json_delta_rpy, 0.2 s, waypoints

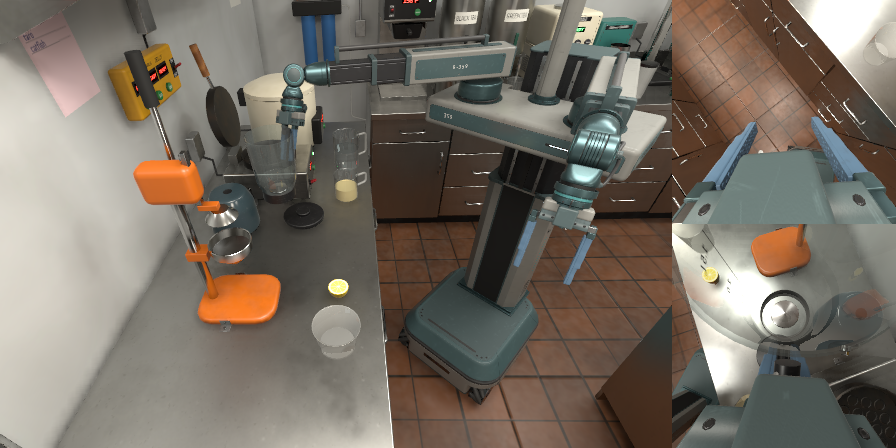R 608 -488 265, 38 15 -91, 35 -94 -1, 18. L 550 275 263, 38 8 -92, 21 -98 0, 80. Camera 1173 368 796, -51 -59 -63, -72 69 -5

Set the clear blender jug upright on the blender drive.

{"right": {"position": {"x": 21.6, "y": -33.5, "z": 2.0}, "rotation": {"roll": 0.6, "pitch": -0.7, "yaw": -8.4}, "grip": 0.00}, "left": {"position": {"x": -0.4, "y": 0.3, "z": -0.1}, "rotation": {"roll": 0.0, "pitch": -0.1, "yaw": 0.0}}}
